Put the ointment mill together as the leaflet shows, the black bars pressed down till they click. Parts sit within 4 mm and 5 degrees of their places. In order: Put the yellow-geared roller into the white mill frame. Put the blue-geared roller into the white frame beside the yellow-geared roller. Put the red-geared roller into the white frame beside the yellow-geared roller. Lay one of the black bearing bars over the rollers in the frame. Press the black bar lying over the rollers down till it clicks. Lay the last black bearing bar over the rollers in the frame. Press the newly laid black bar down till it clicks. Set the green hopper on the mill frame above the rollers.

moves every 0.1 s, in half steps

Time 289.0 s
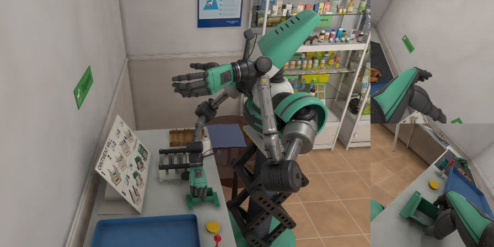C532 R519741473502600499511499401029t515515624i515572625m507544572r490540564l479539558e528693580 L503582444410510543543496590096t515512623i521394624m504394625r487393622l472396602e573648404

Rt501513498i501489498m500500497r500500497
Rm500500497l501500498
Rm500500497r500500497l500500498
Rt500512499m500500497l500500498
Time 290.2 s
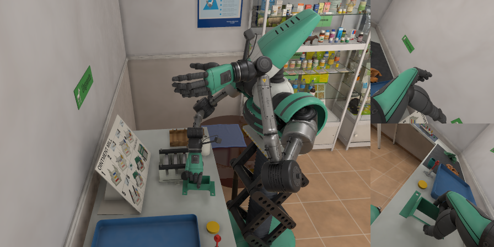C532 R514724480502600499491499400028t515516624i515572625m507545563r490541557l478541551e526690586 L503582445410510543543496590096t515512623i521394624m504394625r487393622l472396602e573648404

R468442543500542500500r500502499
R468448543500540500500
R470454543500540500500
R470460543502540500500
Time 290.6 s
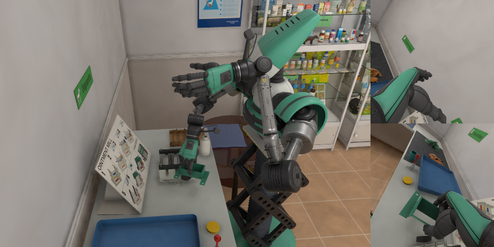C532 R507713489502600498463499407028t515516624i515572625m507545563r490543556l478541551e525687593 L503582444410510543543496590096t515512623i521394624m504394625r487393622l472396602e573648404

R470468545502540500500
R468476545500540500500
R468486543500540498500
R470494543500540498500
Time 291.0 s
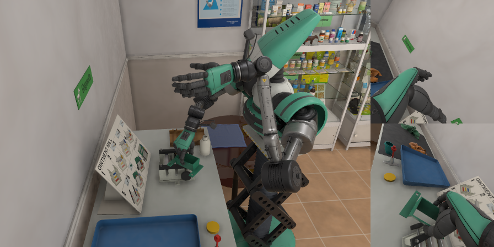C532 R501708498502600498438500421028t515516624i515572625m507545563r490543556l478541551e527686598 L503582445410510543543496590096t515512623i521394624m504394625r487393622l472396602e573648404

R470498543502540500500
R470502543502540500500
R468502543500542500500
R468502545500542500500
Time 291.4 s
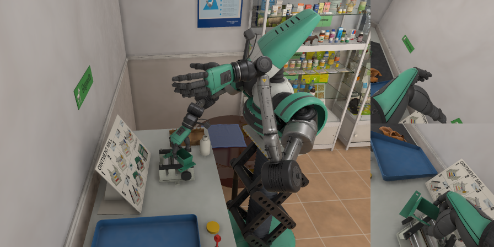C532 R494708506502600498418500442028t515516624i515572625m507545563r490543556l478541551e529686602 L503582444410510543543496590096t515512623i521394624m504394625r487393622l472396602e573648404

R468502545500540500500
R468504545500540500500
R468506543500540500500
R468504543502540500500
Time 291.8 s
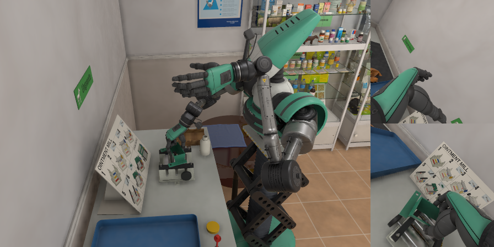C532 R488709515501600497405500468028t515516624i515572625m507545563r490543556l478541551e531687604 L503582445410510543543496590096t515512623i521394624m504394625r487393622l472396602e573648404

R470504543502540498500
R473512537500534498500
R482524524500524500500
R491526513502514500500e505500506
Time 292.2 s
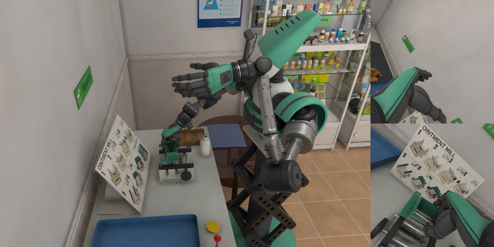C532 R482712523502600497400501491028t515516624i515572625m507545563r490543556l478541551e532688605 L503582445410510543543496590096t515512623i521394624m504394625r487393622l472396602e573648404

Re500498504
hold
hold
hold
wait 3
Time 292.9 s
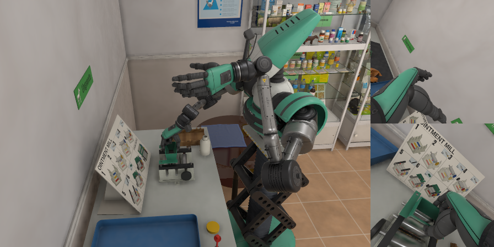C532 R482714523502600497400502493028t515516624i515572625m507545563r490543556l478541551e532687605 L503582445410510543543496590096t515512623i521394624m504394625r487393622l472396602e573648404

R498510500498500502500
R496520502
R498524502500500502500
R500518502
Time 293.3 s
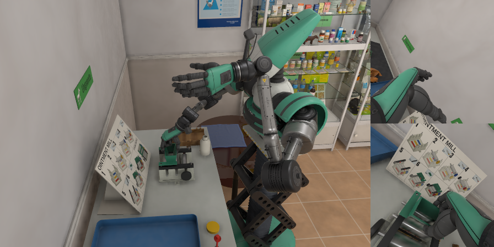C532 R482718523500600497400500493028t515516624i515572625m507545563r490543556l478541551e533688606 L503582445410510543543496590096t515512623i521394624m504394625r487393622l472396602e573648404

R500516500
R500514500
R500510500
hold
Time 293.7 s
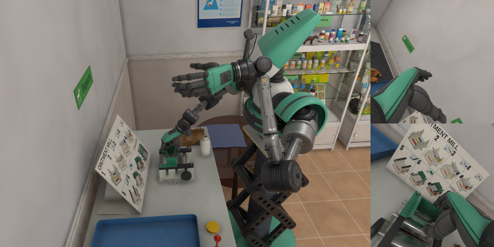C532 R482720523500600497400500493028t515516624i515572625m507545563r490543556l478541551e534689606 L503582444410510543543496590096t515512623i521394624m504394625r487393622l472396602e573648404

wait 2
R500498500498500500500t501506499i501494499
Rt500499500i500499500
Ri500501500
Rt500499500i500502500
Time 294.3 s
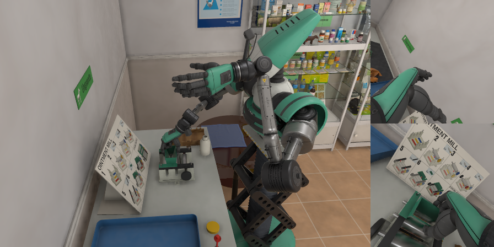C532 R481720523500600496400500493031t515514624i515574625m507545563r490543556l478541551e534689606 L503582445410510543543496590096t515512623i521394624m504394625r487393622l472396602e573648404

Rt500499500i500502500
Rt500497500i500503500
Rt500493500i500510500m500499504r500499504l500499502
Rt500494500m500498507l500498505
Rt500498500m500498507r500498507l500499504
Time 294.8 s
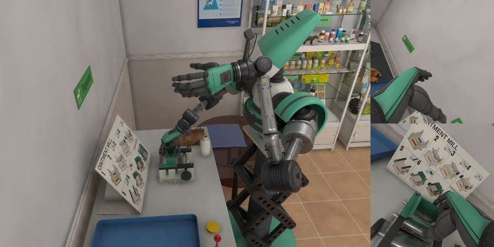C532 R481720523500600496400500493040t515508624i515583625m507543567r490542559l478540554e534689606 L503582445410510543543496590096t515512623i521394624m504394625r487393622l472396602e573648404

R500496500m500500506
R500478500i500501500m500501504r500499505l501500502
R500454500m500501503r500500502
R500430502r500500502l500500502
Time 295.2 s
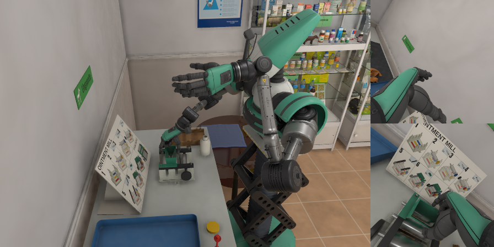C532 R481717523500600496400500493041t515508624i515585625m507543573r490540565l478540557e533688606 L503582445410510543543496590096t515512623i521394624m504394625r487393622l472396602e573648404

R503412506l500500502
R501396510502500500500
R499386514e460466486
R500382516e458460484
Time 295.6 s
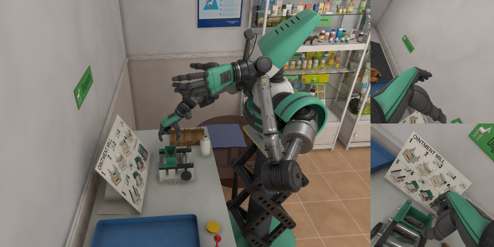C532 R481699525500600497400500494041t515508624i515585625m507544574r490540566l478540559e527683604 L503582445410510543543496590096t515512623i521394624m504394625r487393622l472396602e573648404

R500380518l500499501e455446490
R500380516e452424501
R500380518e453402511
R500382518e459394516
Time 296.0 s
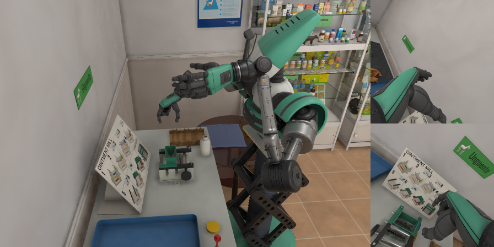C532 R481672529500600497400500493041t515508624i515585625m507544574r490540566l478539560e518669603 L503581445410510543543496590096t515512623i521394624m504394625r487393622l472396602e573648404

R500382520l501500500e470392517
R499384528e484394524
R498388538e499400530
R497414551e519416548
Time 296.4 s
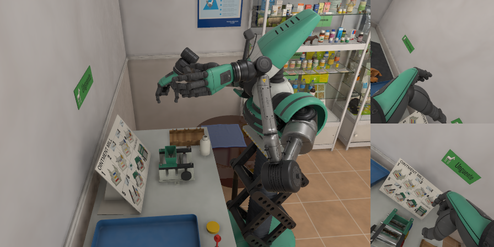C532 R481648534500600497400500494041t515508624i515585625m507544574r490540566l479539560e514647608 L502582444410510543543496590096t515512623i521394624m504394625r487393622l472396602e573648404

R498448560e534440559
R496494565e549468571
R496536561e557494573
R497576547e559514565
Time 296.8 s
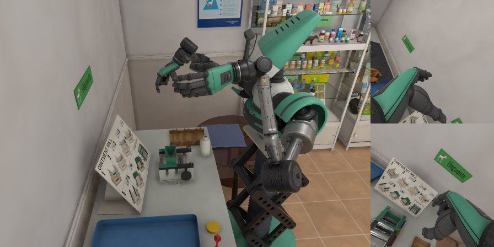C532 R480643545500600497400500494041t515508624i515585625m507544574r490540566l479539560e523639621 L503582444410510543543496590096t515512623i521394624m504394625r487393622l472396602e573648404

R497604530
R499618514
R499620506
R500620502
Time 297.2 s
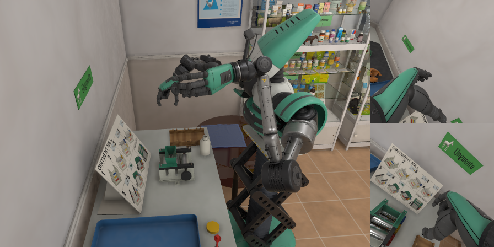C532 R479667551500600497400500493041t515508624i515585625m507544574r490540566l479539560e532645631 L503581445410510543543496590096t515512623i521394624m504394625r487393622l472396602e573648404

R500618500
R500614500
R500606500
R500582502
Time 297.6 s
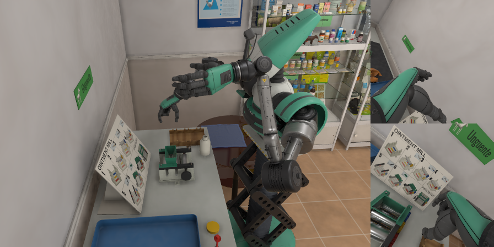C532 R479691551500600497400500494041t515508624i515585625m507544574r490540566l479539560e537649633 L503582445410510543543496590096t515512623i521394624m504394625r487393622l472396602e573648404

R500556500
R500526500
R500508500
hold
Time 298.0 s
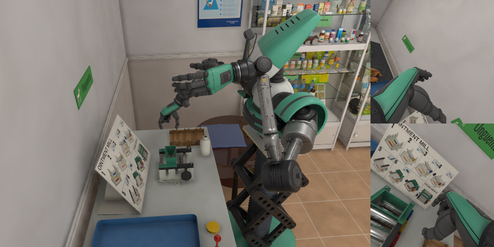C532 R479698551500600497400500494041t515508624i515585625m507544574r490540566l479539560e537651634 L503582445410510543543496590096t515512623i521394624m504394625r487393622l472396602e573648404

hold
hold
hold
hold
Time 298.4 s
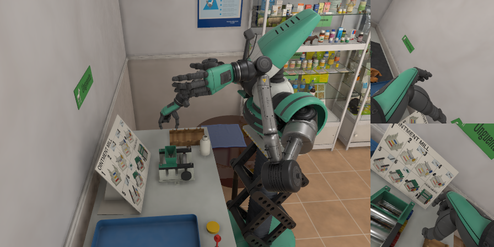C532 R479698551500600497400500494041t515508624i515585625m507544574r490540566l479539560e537651634 L503582445410510543543496590096t515512623i521394624m504394625r487393622l472396602e573648404

hold
hold
hold
hold
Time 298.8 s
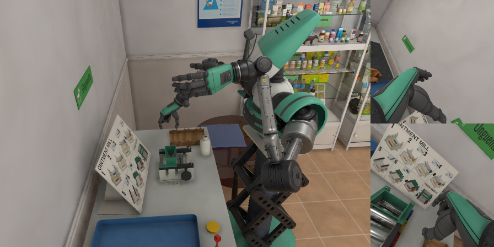C532 R479698551500600497400500494041t515508624i515585625m507544574r490540566l479539560e537651634 L503582445410510543543496590096t515512623i521394624m504394625r487393622l472396602e573648404

done
